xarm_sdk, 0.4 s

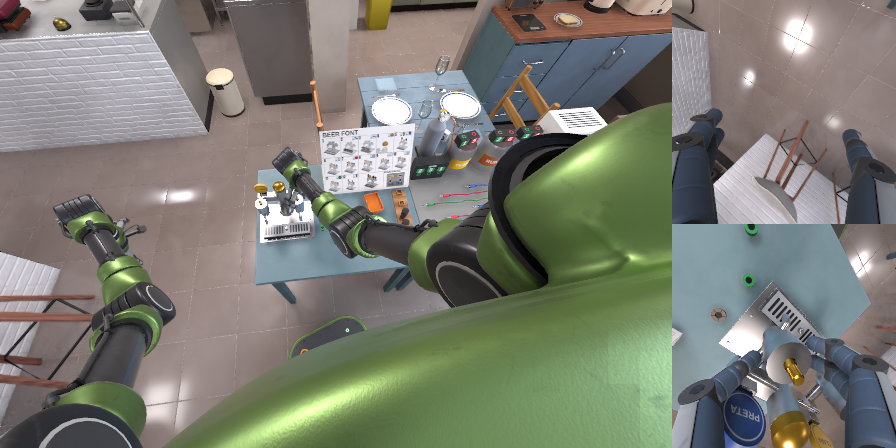R 639 -134 965, -13 24 -96, -48 83 27, 50, tips 0 -34 145, 12 33 147, -12 33 147. L 688 442 1044, 45 16 -88, -89 4 -45, 126, tips 0 75 145, 12 -74 147, -12 -74 147. Base. Head -27 63. Camera 93 -27 1816, 40 -20 -89, -45 -89 0
right.set_servo_cartesian([639.3, -133.6, 965.2, 164.2, 0.4, -149.9])
right.set_gripper_position(334)
right.move_thumb(0.0, -33.8, 145.1)
right.move_index(11.5, 32.6, 146.6)
right.move_middle(-11.5, 33.1, 146.8)
left.set_servo_cartesian([688.4, 442.5, 1044.3, -153.0, 9.4, -87.7])
left.set_gripper_position(850)
left.move_thumb(0.0, 75.2, 145.4)
left.move_index(11.5, -74.1, 146.5)
left.move_middle(-11.5, -74.1, 146.5)
base.move(0.0, 0.0, 0.0)
head.move(-26.6, 63.0)

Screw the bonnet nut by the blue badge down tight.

right.set_servo_cartesian([639.3, -133.3, 965.3, 164.2, 0.4, -150.4])
right.set_gripper_position(189)
right.move_thumb(0.0, -27.7, 145.2)
right.move_index(11.5, 27.6, 146.6)
right.move_middle(-11.5, 28.1, 146.8)
base.move(-0.1, 0.2, 0.0)
head.move(-26.8, 63.0)
